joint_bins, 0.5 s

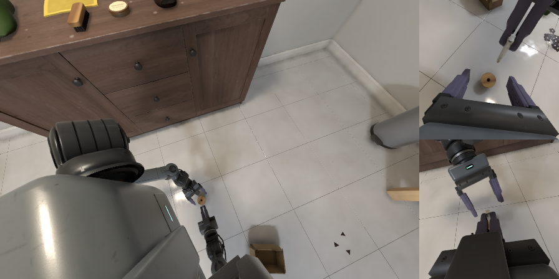R joints -12 36 -66 91 -8 2 -2, 122 3 212, 16 81 -57, 98 -20 0, 8. L joints -35 8 -8 86 -43 -25 140, 131 72 166, 12 -63 -77, -98 -19 0, 82. Torso joints 18. Base. Camera 193 51 1126, 20 31 -93, 85 -53 0

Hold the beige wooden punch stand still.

130 126 128 127 127 127 128 0 130 129 129 128 126 128 130 222 128 127 127 128
